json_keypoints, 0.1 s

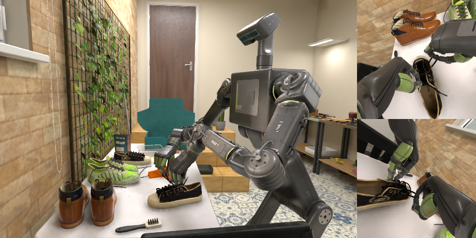R 434 -87 94, 26 24 -93, 64 68 36, 0, tips 18 38 107, 19 51 109, 6 45 63, -10 43 56, -22 42 51. L 389 -6 97, -13 -23 -96, -98 -11 16, 0, tips 15 -36 125, 16 -58 125, 6 -44 74, -10 -40 66, -22 -39 59. Base. Camera 643 811 467, -29 -95 -13, -96 29 2
{"right": {"points": [403.0, -116.7, 205.8, 427.9, -94.3, 90.1, 440.7, -80.7, 97.2], "thumb": [17.6, 38.2, 106.9], "index": [19.5, 51.5, 108.6], "middle": [6.3, 45.1, 62.6], "ring": [-10.4, 42.6, 55.9], "little": [-22.0, 42.1, 50.9]}, "left": {"points": [404.1, 21.9, 212.3, 378.8, -7.4, 98.3, 398.4, -5.1, 95.1], "thumb": [15.1, -36.5, 124.7], "index": [15.7, -58.5, 125.4], "middle": [6.3, -43.7, 74.1], "ring": [-9.9, -40.1, 66.0], "little": [-21.8, -39.3, 59.2]}, "base": [0.0, 0.0, 0.000]}

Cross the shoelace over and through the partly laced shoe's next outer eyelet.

{"right": {"points": [412.0, -127.5, 202.7, 424.2, -96.4, 87.0, 437.2, -82.7, 93.8], "thumb": [18.6, 45.7, 103.1], "index": [20.5, 44.0, 103.8], "middle": [6.3, 45.1, 62.5], "ring": [-10.7, 42.5, 55.9], "little": [-21.6, 42.1, 50.8]}, "left": {"points": [401.3, 2.5, 203.9, 375.0, -15.8, 87.8, 394.7, -14.6, 84.9], "thumb": [15.1, -41.5, 124.7], "index": [16.7, -53.5, 125.4], "middle": [6.3, -43.4, 73.6], "ring": [-9.9, -40.0, 66.0], "little": [-21.3, -39.4, 58.7]}, "base": [-0.2, -0.1, 0.000]}
